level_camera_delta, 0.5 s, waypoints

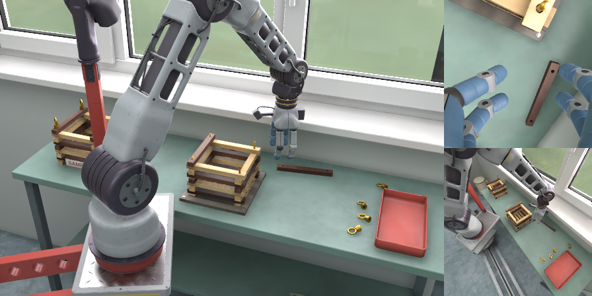R 173 754 1233, -1 100 1, -8 -1 100, 57, tips 18 -19 147, 18 54 147, -18 54 147, -18 -20 146. Base. Camera 1584, 0 52 86, 100 0 0

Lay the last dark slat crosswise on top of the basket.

R556548522500533500501i500500500m500500500r500499500 B499500500
